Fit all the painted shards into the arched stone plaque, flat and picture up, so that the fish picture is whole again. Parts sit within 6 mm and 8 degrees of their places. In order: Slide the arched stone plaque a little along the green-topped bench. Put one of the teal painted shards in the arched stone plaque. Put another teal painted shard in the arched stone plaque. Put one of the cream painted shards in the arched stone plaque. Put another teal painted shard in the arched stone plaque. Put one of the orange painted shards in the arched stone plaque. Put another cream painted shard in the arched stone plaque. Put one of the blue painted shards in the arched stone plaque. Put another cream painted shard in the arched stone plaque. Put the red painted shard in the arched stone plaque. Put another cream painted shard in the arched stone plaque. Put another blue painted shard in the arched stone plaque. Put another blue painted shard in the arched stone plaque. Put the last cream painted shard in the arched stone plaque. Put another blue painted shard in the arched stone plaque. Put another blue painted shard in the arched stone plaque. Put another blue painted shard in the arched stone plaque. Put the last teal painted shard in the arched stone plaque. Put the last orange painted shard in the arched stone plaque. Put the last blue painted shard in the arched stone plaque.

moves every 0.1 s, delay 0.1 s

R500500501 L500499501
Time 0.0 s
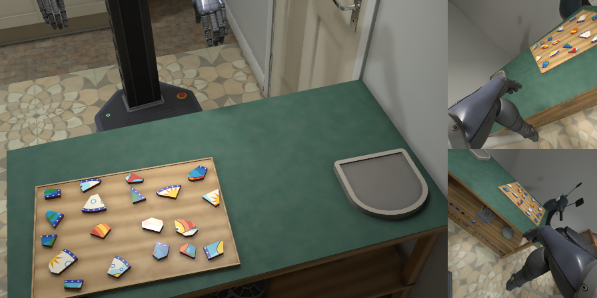C547 R371724604500600500536500407096t515488623i521606624m504606625r487607622l472604602e342736668 L482721574500600500464500593096t515512623i521394624m504394625r487393622l472396602e473720657

R500502501e499502499 L500501501
R500507502e499507499 L500507502e500507500
R500514502e499514499 L500515502e500515500
R500520501e503521502 L501521501e500520500
R500526501e514525507 L501525501e500523502
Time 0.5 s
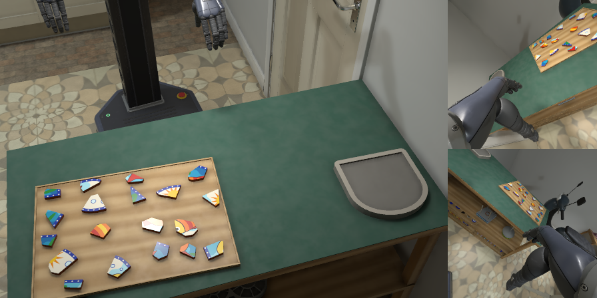C547 R371729604500600500536500407096t515488623i521606624m504606625r487607622l472604602e342739668 L482725574500600500464500593096t515512623i521394624m504394625r487393622l472396602e473724657

R500525501e513524506 L500524501e500522502
R501521502e504521502 L500521501e500521500
R500519502e498520499 L500519501e500520499
R500521501e500521500 L500520502e500521500
R500520501e498520499 L500519501e500520499
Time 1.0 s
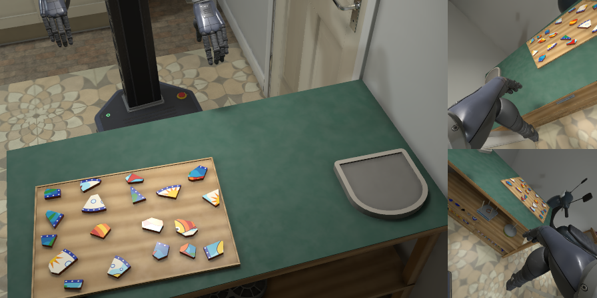C547 R371742604500600500536500407096t515488623i521606624m504606625r487607622l472604602e347752670 L482738574500600500464500593096t515512623i521394624m504394625r487393622l472396602e473736658

R500519502e498520499 L500519501e500520499
R500519502e498520500 L500519501e500520499
R500520501e498520500 L500519502e501520500
R500517501e492518496 L500517501e501519498
R500512501e482514490 L500511501e501516496
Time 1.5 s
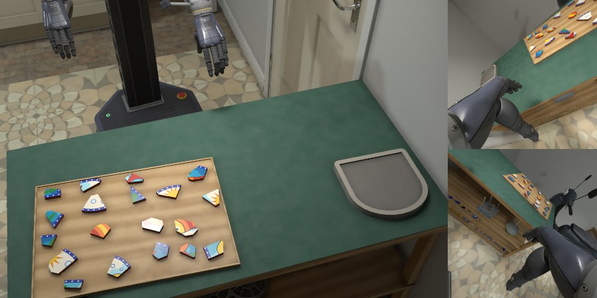C547 R371753604500600500536500407096t515488623i521606624m504606625r487607622l472604602e346763670 L482749574500600500464500593096t515512623i521394624m504394625r487393622l472396602e473747658

R500505501e486507492 L500504501
Re496501498
hold
hold
hold
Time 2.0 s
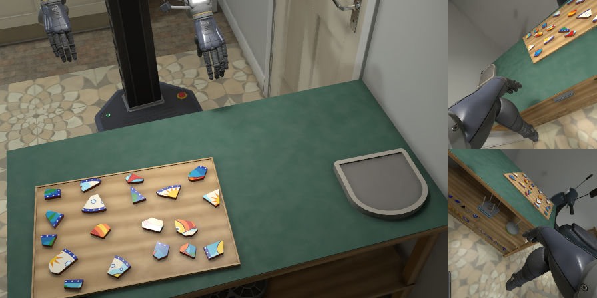C547 R371755604500600500536500407096t515488623i521606624m504606625r487607622l472604602e342766668 L482751574500600500464500593096t515512623i521394624m504394625r487393622l472396602e473751657

R496503499502500501500t500504501i500496501m500496500r500496500l500497502
R491506497504500502500t500512501i500488501m500488500r500488500l500491505
R484512493507500503500i500487501m500488500r500488500
R478518490511500504500t500512500i500489500m500488500r500489500l501491504
R474524490513500505500t500512500i500489500m500488500r500488500l501490503
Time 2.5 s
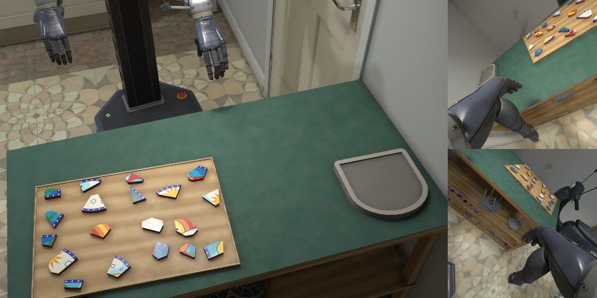C547 R366759602497600509536509407079t515499624i521593626m504595625r488595622l472596607e338765666 L482751574500600500464500593096t515512623i521394624m504394625r487393622l472396602e473751657

R475528492512500505500t500513500i500489500m500488500r500488500l500490502
R481535501510500504500t500513500i500489500m500488500r500488500l500488501e505503511
R488540510508500504500t500511500i500489500m500488500r500488500l500488500e529512521
R494536513505500503500t500510500i500489500m500489500r500489500l500489500e557517521
R499529512503500502500t500507500i500494500m500495500r500495500l500496500e579515513
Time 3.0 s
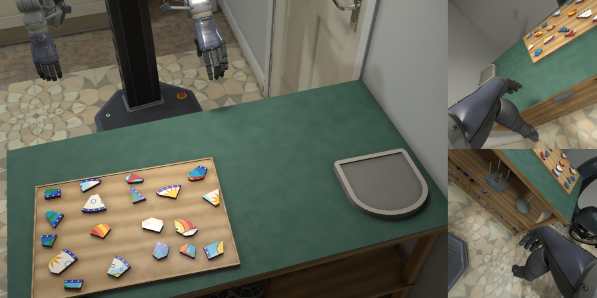C547 R355777603489595528534530411042t515518624i521575626m504575625r488576622l473577609e339766669 L482751574500600500464500593096t515512623i521394624m504394625r487393622l472396602e473751657

R500526512502500501500t500502500i500496500m500496500r500496500l500497500e583507507
R500530515503500502500t500499500m500499500
R499540519504500502500t500504499i500496499m500497499e568490512
R499547523505500502500t500501500i500499500m500499500e551487518
R499550525505499503500t500501500i500501500e531488523
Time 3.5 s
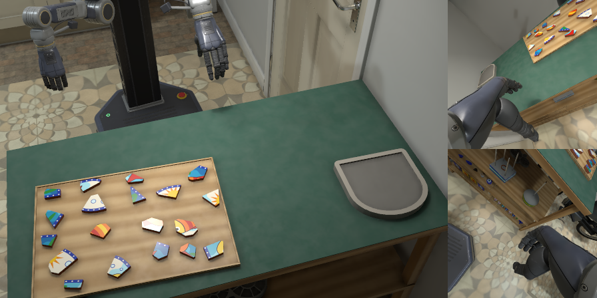C547 R355796611488593535533537413030t515523624i521568625m504570625r488570622l472573609e381768675 L482751574500600500464500593096t515512623i521394624m504394625r487393622l472396602e473751657

R498550524505499503500e519490522
R498551524504500503500e517491515
R498551523504500502500e516492510
R498550523505500502500e512494505
R498550523505500502500e508495503
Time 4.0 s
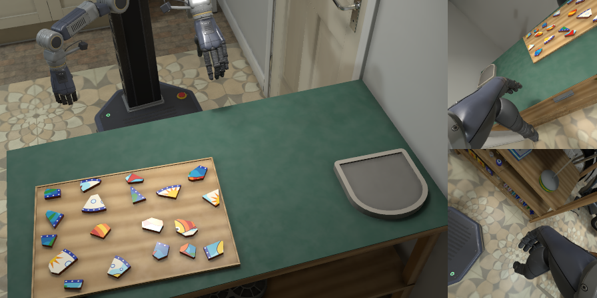C547 R354824624483589543532546418031t515523624i521570625m504570625r488570622l472573609e394762684 L482751574500600500464500593096t515512623i521394624m504394625r487393622l472396602e473751657

R499550523504500502500e505498501
R499549522504500502500e501500500
R499546521504500502500e497502498
R498539518503500502500e496502497
R499527513502500502500
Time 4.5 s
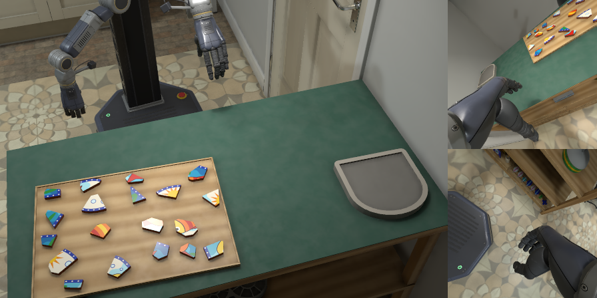C547 R353850636481584551531555422031t515523624i521570625m504570625r488570622l472573609e395761684 L482751574500600500464500593096t515512623i521394624m504394625r487393622l472396602e473751657

R500516508501500501500
R500507504
R500502502500500500500
hold
hold
hold
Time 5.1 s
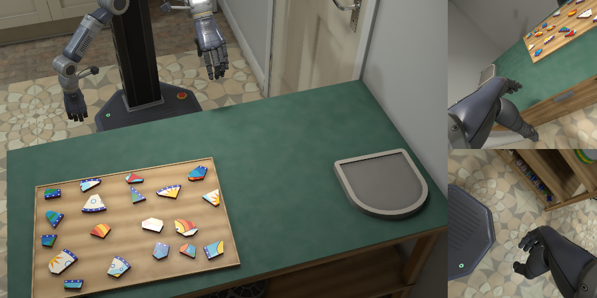C547 R353857640479582553530557423031t515523624i521570625m504570625r488570622l472573609e394762684 L482751574500600500464500593096t515512623i521394624m504394625r487393622l472396602e473751657

B503501496
B509502487
B516503477
R500500499 B523504466
B531506457
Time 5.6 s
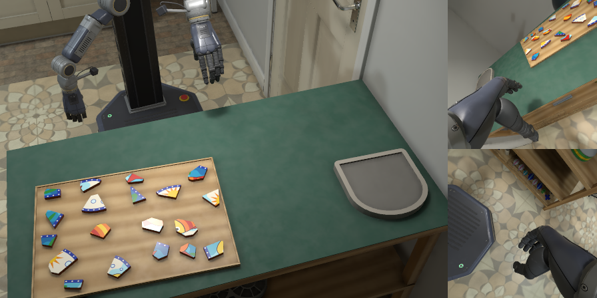C547 R353857638482583553526556422031t515523624i521570625m504570625r488570622l472573609e395762681 L478751567500600500469500595096t515512623i521394624m504394625r487393622l472396602e473751652

B537507448
B542507440
B546507434
B550508429
B553508425
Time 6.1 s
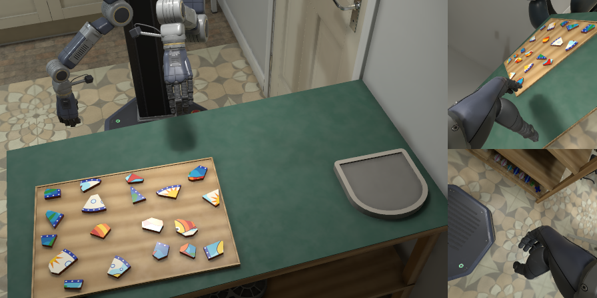C547 R350857631494583556508556418031t515523624i521570625m504570625r488570622l472573609e400762665 L457751534500600500490500600096t515512623i521394624m504394625r487393622l472396602e470751621

B555508421
B555509420
B555509421
B554508424
B552508427
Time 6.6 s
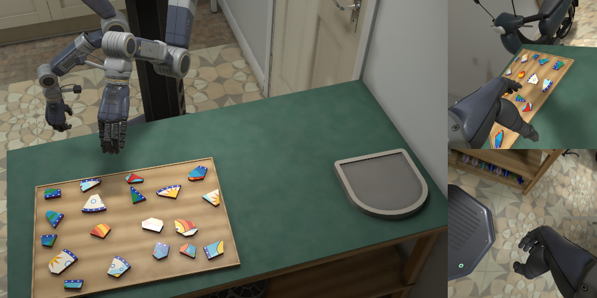C547 R343857624511583555484556419031t515523624i521570625m504570625r488570622l472573609e402762642 L417751500500600500520500598096t515512623i521394624m504394625r487393622l472396602e456751578

B548508431
B544507437
B538506444
B533506452
B527505461
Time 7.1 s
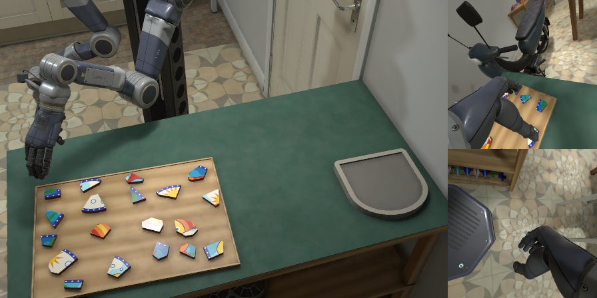C547 R336857620524582551465557425031t515523624i521570625m504570625r488570622l472573609e397762622 L379751481501600500543499590096t515512623i521394624m504394625r487393622l472396602e434751547

B520504472
B512503482
hold
hold
hold
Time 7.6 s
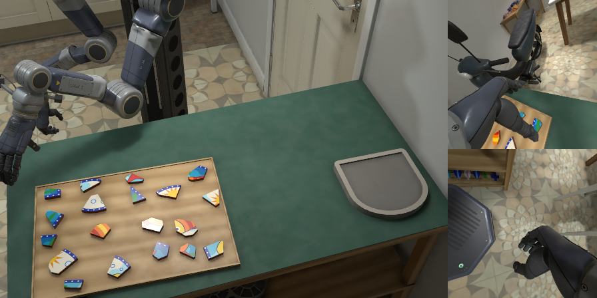C547 R334857619528582549459557428031t515523624i521570625m504570625r488570622l472573609e394762615 L366751477501600500550500587096t515512623i521394624m504394625r487393622l472396602e424751537

hold
hold
hold
hold
hold
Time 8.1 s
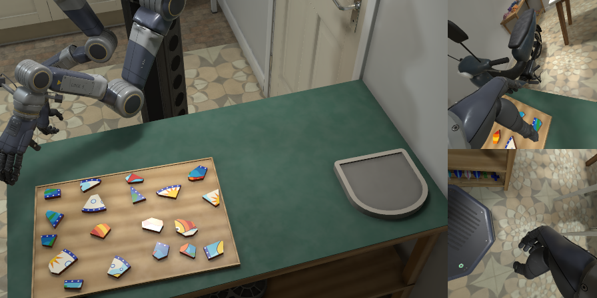C547 R334857619528582549459557428031t515523624i521570625m504570625r488570622l472573609e394762615 L366751477501600500549500587096t515512623i521394624m504394625r487393622l472396602e424751537

hold
Li499500500m500505500r500501500
Li497500500m500529496r500518501l500505503
Li496500500m501553477r501547490l503533506
Li495500500m502552460r502562461l507560489
Lm502530456r502543450l507556460
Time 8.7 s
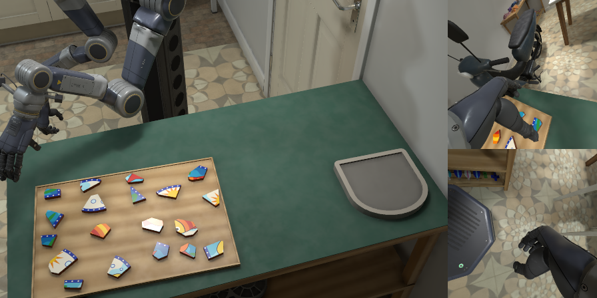C547 R334857619528583549459556428031t515523624i521570625m504570625r488570622l472573609e394762615 L366751477500600500549500587087t515512623i518395624m504426619r488416621l473407607e424751537

Lm501510472r501516458l502528455
Lm500501489r501502481l501505473
Lm500501497l501500492
Lr500500498l501500498
Lm500500499l501500498
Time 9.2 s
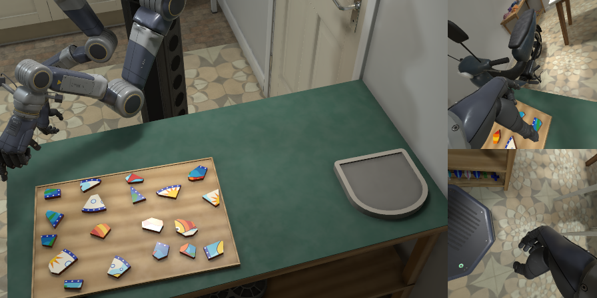C547 R334857619528583549459556428031t515523624i521570625m504570625r488570622l472573609e394762615 L366751477500600500549500587072t515512623i515395624m506456575r490460567l479462563e424751537

Lr500500499
Ll500500498
hold
Lt500497501i500508502l500499498
L507499501500498500500t500489502i500517502
L516499501500496500500t500489501i500516501
L531499500501492499500t500488500i500511500
L545499500501488499500t500490500i500510500
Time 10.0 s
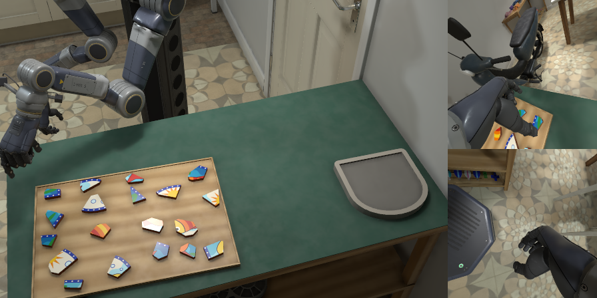C547 R334857619528583549459556428031t515523624i521570625m504570625r488570622l472573609e394762615 L369751478501600500547500588055t515503625i515410626m506456574r490460566l479461560e425752538

L556499500501485499500t500489500i500512500
L562499500502484498500t500488500
L564498500503483498500t500490500
L565498500502483499500t500499500i500504500
L565499500502483499500t500490499i501514498m500500498r500500498l500500498
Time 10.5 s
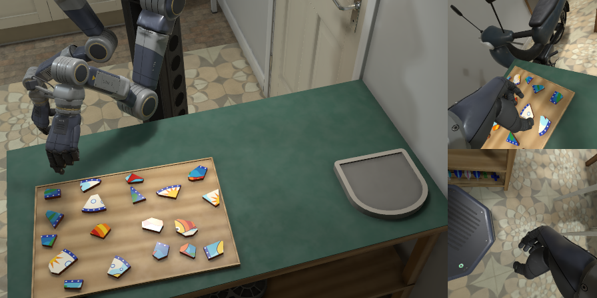C547 R334857619528583549459556428031t515523624i521570625m504570625r488570622l472573609e394762615 L398751477502600503521496598031t515486625i515424626m506456574r490460566l479461560e434757540

L565499500502483498500t500497500i499500500m501500500r500500501l500501500
L564498500502483498500t500499500i500497500m500500501r500500501
L564499500503483499500t500501500r500500501l500500501
L564499500503483499500i500497500
L565498500502483499500
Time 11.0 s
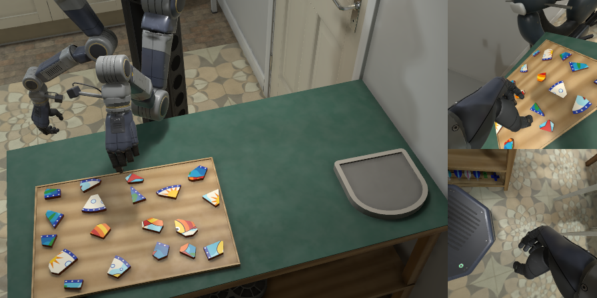C547 R334857619528583549459556428031t515523624i521570625m504570625r488570622l472573609e394762615 L434750477501600508489492599026t515483625i515426625m506456574r490460566l478461560e442760541

L565498500502483499500
L564498501502483499500
L560499501502484500500
L555499500502485500500
L542498500501489499500
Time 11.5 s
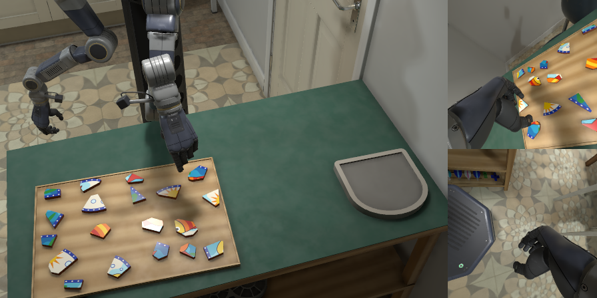C547 R334857619528583549459556428031t515523624i521570625m504570625r488570622l472573609e394762615 L468750477498599512459488590026t515482624i515424625m506456574r490460566l478461560e451759537

L526498501501493499500
L513499501500496499500
L505499501
hold
L499499501500500500500
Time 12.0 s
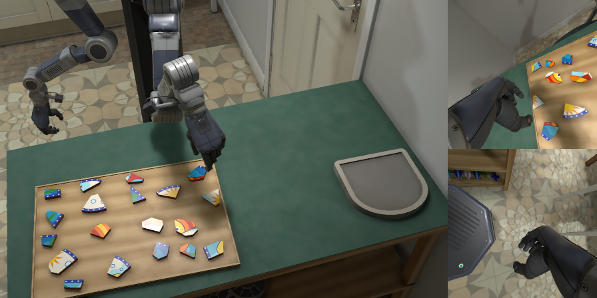C547 R334857619528583549459556428031t515523624i521570625m504570625r488570622l472573609e394762615 L482750477497599514447487584027t515482624i515424625m506456575r490460566l478461560e454757534

hold
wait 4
L500499503
hold
hold
hold
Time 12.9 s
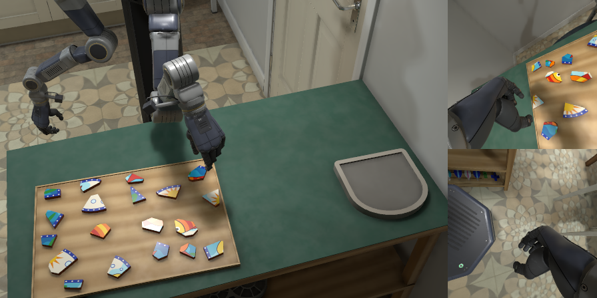C547 R334857619528583549459556428031t515523624i521570625m504570625r488570622l472573609e394762615 L481750477497599514447487584027t515482624i515424625m506456575r490460566l478461560e454757534

L501499494503500501500
L502499486507499502500
L505500475512499503500e500476471
L506500468516500503500e498468464
L504499472514501503500
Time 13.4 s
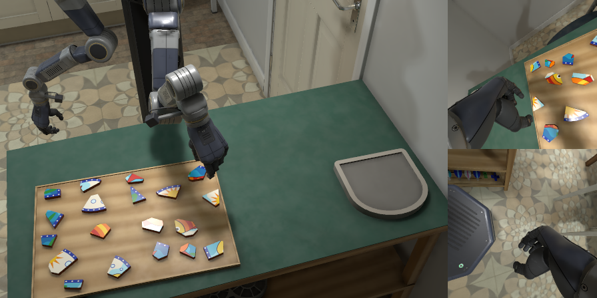C547 R334857619528583549459556428031t515523624i521570625m504570625r488570622l472573609e394762615 L483750469493596527447474581027t515482624i515424625m506456575r490460566l478461560e455751527

L502499481510500502500
L502499491505500501500
L500499497
hold
hold
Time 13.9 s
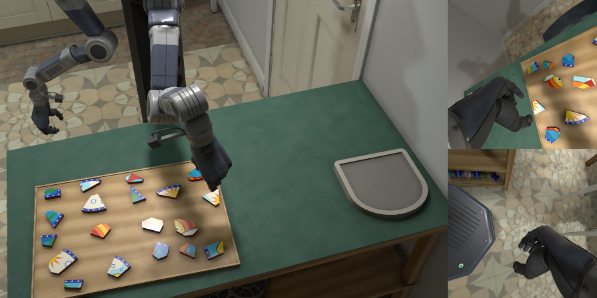C547 R335856619528583549459556428031t515523624i521570625m504570625r488570622l472573609e394762615 L484749462491591540449461577027t515482624i515424625m506456575r490460566l478461560e456741517

hold
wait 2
L502499503500497500500
L504499504500493500500
L507499506500488500500e494497498
L509499508500483500500e489496497
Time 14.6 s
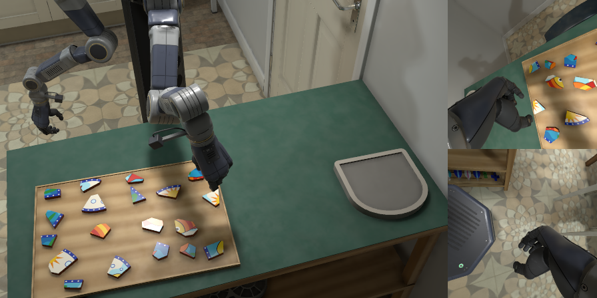C547 R334857619528583549459556428031t515523624i521570625m504570625r488570622l472573609e394762615 L485750463489591539445462574027t515482624i515424625m506456575r490460566l478461560e456741517

L511499509500479500500e488495497
L512499510500477500500e490494496
L512499510500478500500e491494496
L511499510500480500500e493494496
L508499508500485499500e495495497
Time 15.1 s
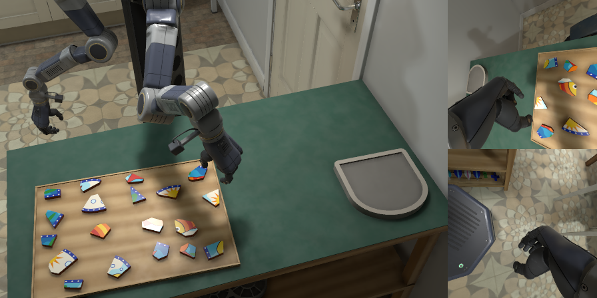C547 R334857619528583549459556428031t515523624i521570625m504570625r488570622l472573609e394762615 L490750467475591532422461548027t515482624i515424625m506456575r490460566l478461560e450738515

L505499505500490499500e497497498
L502499503500495500500e497497498
Le496496498
hold
hold
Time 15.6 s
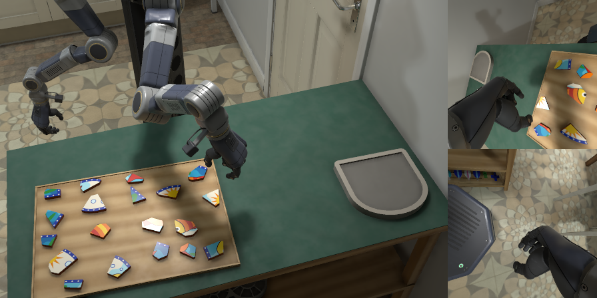C547 R335856619528583549459556428031t515523624i521570625m504570625r488570622l472573609e394762615 L493750468470591527414461534027t515482624i515424625m506456575r490460566l478461560e448736514

hold
hold
hold
L494499500500502500500e492497499
L486499498500504500500e482495499
L473498494500507500500e470491500
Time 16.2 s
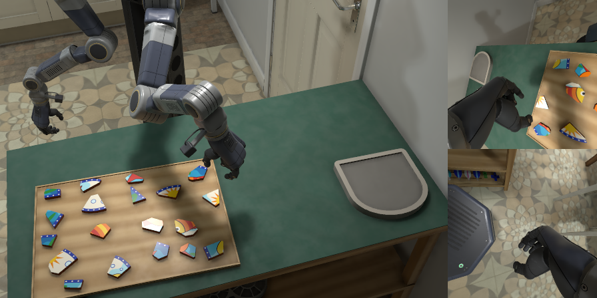C547 R335856619528583549459556428031t515523624i521570625m504570625r488570622l472573609e394762615 L491750468470591528415461536027t515482624i515424625m506456575r490460566l478461560e446736514

L461498490500510499500e461488502
L452499488500513499500e456485505
L449499488500515500500e455483508
L447499487500515500500e458481510
L447499487500515500500e467486511
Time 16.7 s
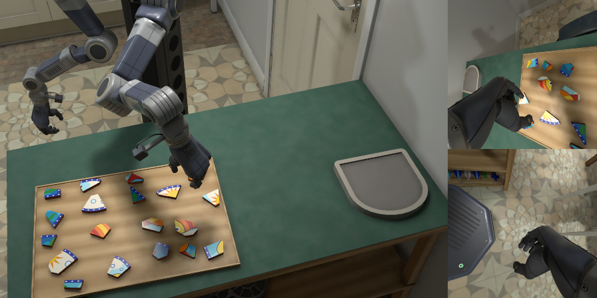C547 R334857619528583549459556428031t515523624i521570625m504570625r488570622l472573609e394762615 L468750462478591534425461554027t515482624i515424625m506456575r490460566l478461560e426729516

L447499487500515500500
L448499487500515500500
L450499487499514500500
L455499489499512500500
L467499493500509500500
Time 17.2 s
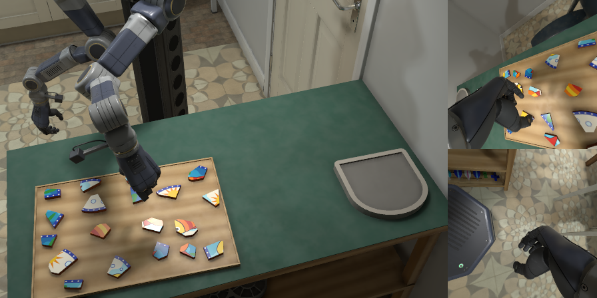C547 R334857619528583549459556428031t515523624i521570625m504570625r488570622l472573609e394762615 L440750454489591539443462573027t515482624i515424625m506456575r490460566l478461560e413724521

L479499496500506501500
L490499498
hold
hold
L500500501500501500500
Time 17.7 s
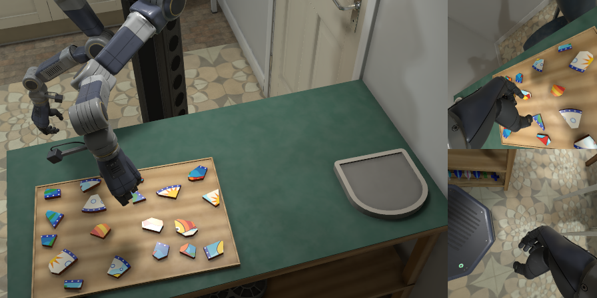C547 R334857619528583549459556428031t515523624i521570625m504570625r488570622l472573609e394762615 L432749452491591540448462576027t515482624i515424625m506456575r490460566l478461560e411723522

L500500501
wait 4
L501499501
hold
L501499501
hold
hold
L499499500500503500500
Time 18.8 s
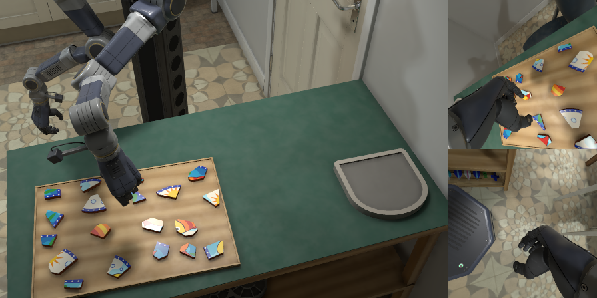C547 R334857619528583549459556428031t515523624i521570625m504570625r488570622l472573609e394762615 L433749452492591540449461577027t515482624i515424625m506456575r490460566l478461560e411723522

L496499499500507500500
L493500497499513500500
L489500496499520500500
L487499494500524500500
L486499494500526500500e498495499
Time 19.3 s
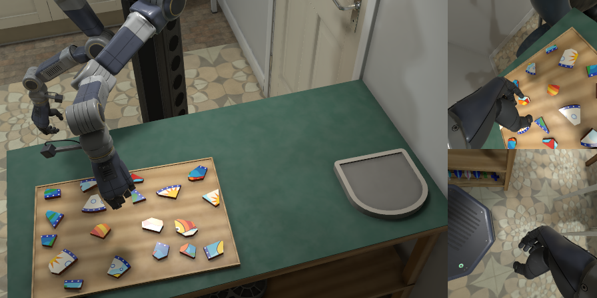C547 R334857619528583549459556428031t515523624i521570625m504570625r488570622l472573609e394762615 L429750450502591541469462587027t515482624i515424625m506456575r490460566l478461560e411723523

L486499493500528501500
L485500494500528501500
L486499494499526500500
L487499495499523500500
L491499497500517501500
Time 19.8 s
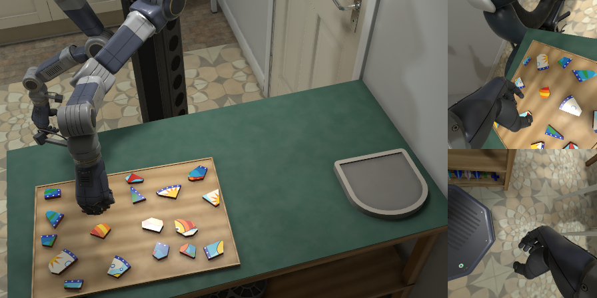C547 R334857619528583549459556428031t515523624i521570625m504570625r488570622l472573609e394762615 L422750446521591535515462591027t515482624i515424625m506456575r490460566l478461560e411721522

L495499499500511501500
hold
L500500501500502500500
L500500501
hold
